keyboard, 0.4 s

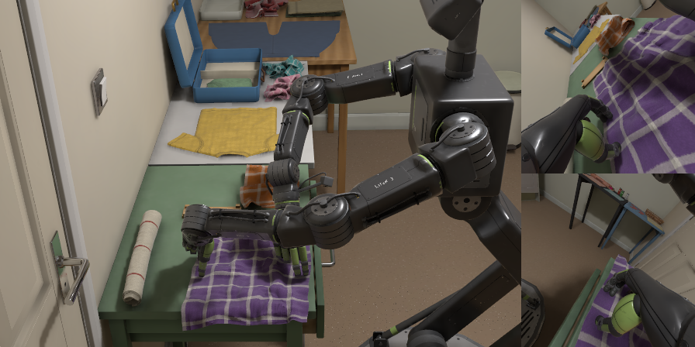R 65 1033 1362, 13 99 -2, -3 -1 -100, 45, tips 15 16 124, 24 77 125, 6 76 125, -10 40 66, -21 39 60. L -172 1033 1372, -14 99 2, -1 2 -100, 45, tips 15 -16 124, 23 -76 125, 6 -77 125, -10 -40 66, -21 -39 60. Base. Camera 1828, -2 50 87, 100 3 0

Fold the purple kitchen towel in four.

R> a1 f1 x8 thumb 0 5 0 index 0 -4 -1 middle 0 -5 0 L> x9 thumb 0 -5 0 index 0 5 0 middle 0 5 1
